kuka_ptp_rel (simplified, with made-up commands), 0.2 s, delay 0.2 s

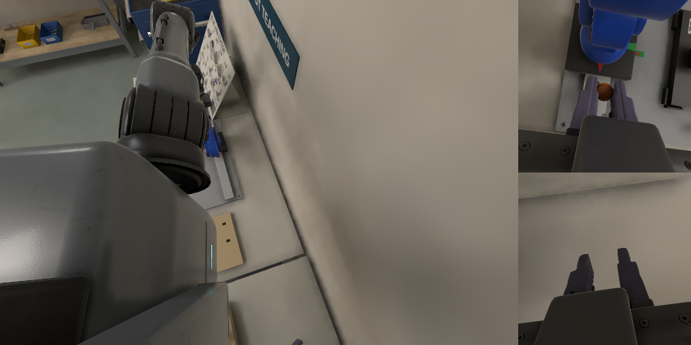R joints -18 62 -69 115 49 3 -150, 265 -213 901, 83 42 -37, -45 89 0, 30. L joints -31 82 -77 56 39 56 32, -26 643 850, 11 -54 -83, -98 -21 1, 18. Torso joints 545. Base. Head 85 68. Camera 165 57 1653, 3 37 -93, 100 -9 0

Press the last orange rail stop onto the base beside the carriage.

L: PTP_REL {A1 0.44, A2 -0.31, A3 -0.13, A4 -0.15, A5 -0.66, A6 -0.05, A7 -0.48}
L: GRIP(0.5)
